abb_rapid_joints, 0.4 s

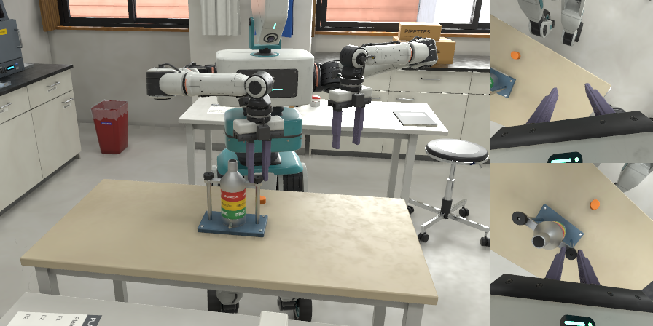R joints 101 20 -91 83 -80 94 -130, 492 -67 161, 0 0 -100, -25 97 0, 30. L joints 125 55 -105 124 114 -92 91, 349 220 203, 0 0 -100, -42 91 0, 69. Torso joints 315. Base. Camera 1684 -201 693, -92 8 -38, 8 100 0
T_ROB_R: MoveAbsJ [100.6,19.6,-90.7,83.4,-80.3,94.2,-130.3], vmax, fine, tool0;
T_ROB_R: g_MoveTo 29.7;
T_ROB_L: MoveAbsJ [124.8,55.5,-104.5,123.7,113.9,-91.7,90.7], vmax, fine, tool0;
T_ROB_L: g_MoveTo 68.9;
Set_torso [315.4];
Set_base [0.0,0.0,0.0];

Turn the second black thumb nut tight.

T_ROB_R: MoveAbsJ [100.7,19.6,-90.7,83.4,-80.3,94.2,-128.8], vmax, fine, tool0;
T_ROB_R: g_MoveTo 12.9;
